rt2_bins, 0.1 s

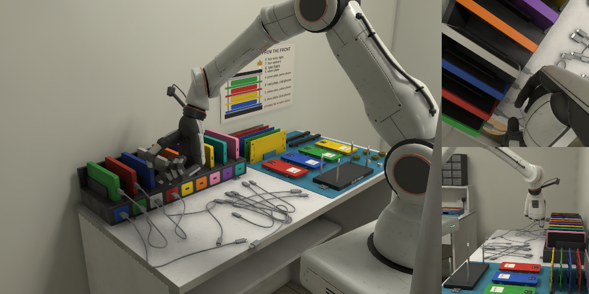R 655 281 122, -5 88 -47, 6 -46 -88, 11, tips 24 44 154, 25 90 156, 9 62 105, -14 58 90, -31 56 84. Base. Camera -316 684 572, 79 -51 -34, -55 -84 -2

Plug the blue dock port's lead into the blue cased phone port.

0 124 125 128 110 113 146 235 128 128 128 128 128 128 128 128 128 128 128 128 128 128 128 128 128 128
